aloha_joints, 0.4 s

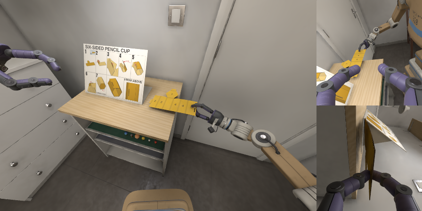R joints 16 37 -14 90 -33 23 30, 517 -208 34, 63 77 3, -7 1 100, 0, tips 0 -4 145, 0 8 146. L joints 110 69 -69 91 -73 63 127, 377 268 313, 3 -93 -37, -94 9 -32, 29, tips 0 23 146, 0 -23 146. Torso joints 371. Camera 118 -2 443, 72 -2 -70, -3 -100 0
[1.915, 1.207, -1.211, 1.580, -1.283, 1.100, 2.220, 0.23, 0.000, 0.023, 0.146, 0.000, -0.023, 0.146, 0.287, 0.651, -0.249, 1.563, -0.578, 0.403, 0.528, 0.00, 0.000, -0.004, 0.145, 0.000, 0.008, 0.146, 0.371]

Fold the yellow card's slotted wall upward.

[1.915, 1.206, -1.213, 1.578, -1.283, 1.100, 2.219, 0.23, 0.000, 0.023, 0.146, 0.000, -0.023, 0.147, -0.060, 0.407, -0.210, 1.887, -0.224, 0.275, 0.200, 0.00, 0.000, 0.019, 0.130, 0.000, -0.025, 0.124, 0.371]
